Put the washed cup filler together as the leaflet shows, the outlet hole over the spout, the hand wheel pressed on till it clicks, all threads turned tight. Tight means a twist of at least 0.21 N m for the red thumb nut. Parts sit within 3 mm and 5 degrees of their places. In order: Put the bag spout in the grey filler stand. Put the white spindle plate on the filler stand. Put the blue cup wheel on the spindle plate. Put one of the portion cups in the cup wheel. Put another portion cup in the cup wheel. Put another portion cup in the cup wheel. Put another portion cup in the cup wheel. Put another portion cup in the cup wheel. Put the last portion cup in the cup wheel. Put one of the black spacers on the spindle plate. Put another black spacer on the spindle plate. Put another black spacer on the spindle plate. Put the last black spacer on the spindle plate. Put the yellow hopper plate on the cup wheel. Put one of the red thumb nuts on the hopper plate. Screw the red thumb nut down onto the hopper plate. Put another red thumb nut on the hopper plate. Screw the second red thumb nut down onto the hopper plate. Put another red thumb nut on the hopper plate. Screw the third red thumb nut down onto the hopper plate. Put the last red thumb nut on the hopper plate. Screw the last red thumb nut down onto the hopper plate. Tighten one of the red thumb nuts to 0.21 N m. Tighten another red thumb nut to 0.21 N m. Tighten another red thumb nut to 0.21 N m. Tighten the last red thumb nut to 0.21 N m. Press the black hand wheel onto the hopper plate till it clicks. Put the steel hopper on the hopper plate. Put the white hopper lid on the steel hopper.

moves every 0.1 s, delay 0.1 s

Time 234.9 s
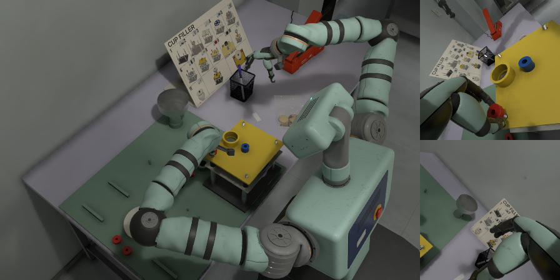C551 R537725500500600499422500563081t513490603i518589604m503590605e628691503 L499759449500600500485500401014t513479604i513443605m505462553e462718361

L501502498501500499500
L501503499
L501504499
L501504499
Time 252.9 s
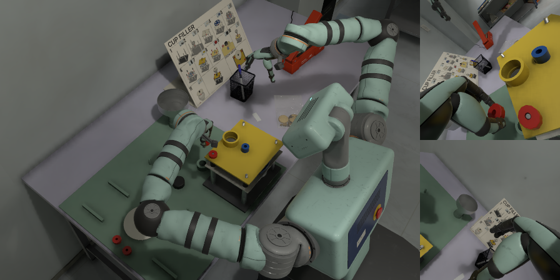C551 R537725500500600499422500563081t513490603i518589604m503590605e628691503 L496758460499600501463500407013t513480604i513445606m506463554e462722369

L549475502500509499500
L552483501500509499500
L553490501500509500500
L554496501500509500500
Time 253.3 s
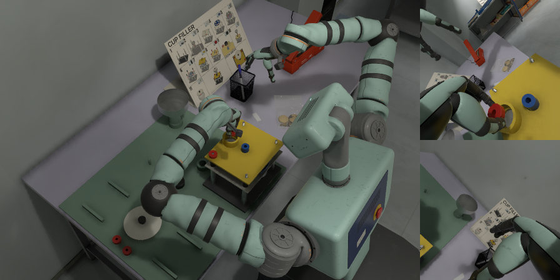C551 R538725500500600499422500563081t513490603i518589604m503590605e628691503 L518749461500600500451500413013t513480604i513445606m506462553e467714378

L553502502500509499500
L553507501501509499500
L549512501501507499500
L541516500500504500500
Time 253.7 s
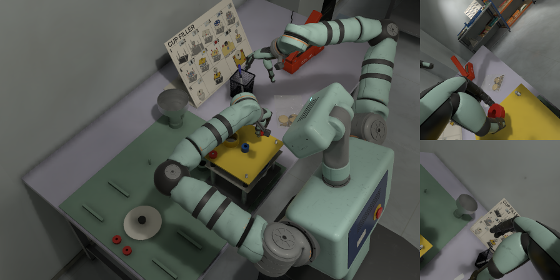C551 R538725500500600499422500563081t513490603i518589604m503590605e628691503 L541752462499600500440500420013t513480604i513445606m506462553e474712391

L528517499500502500500
L516514499501501499500
L507507499
hold
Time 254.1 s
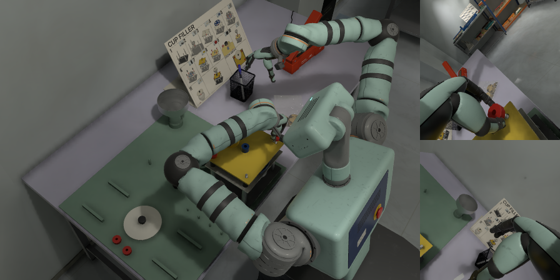C551 R538725500500600499422500563081t513490603i518589604m503590605e628691503 L552759462500600500438500422013t513480604i513445606m506462553e479714399

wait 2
L500499499
L500500498
L500501498500500501500
L500502498
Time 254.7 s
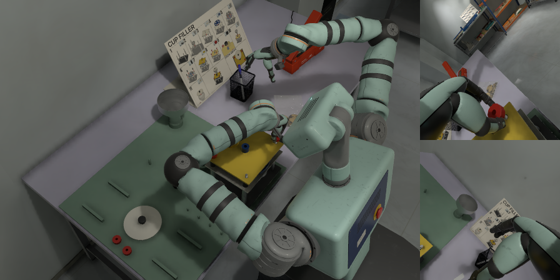C551 R538725500500600499422500563081t513490603i518589604m503590605e628691503 L552759462500600500438500422013t513480605i513445606m506462553e479715399

L500503498
L501504498
L501504499
L500505499
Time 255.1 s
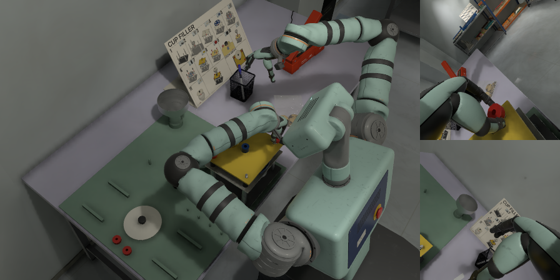C551 R538725500500600499422500563081t513490603i518589604m503590605e628691503 L552761462499600500438500422013t513480604i513445606m506462553e479716399

L500504498
hold
hold
L501500499t501493499i501509498
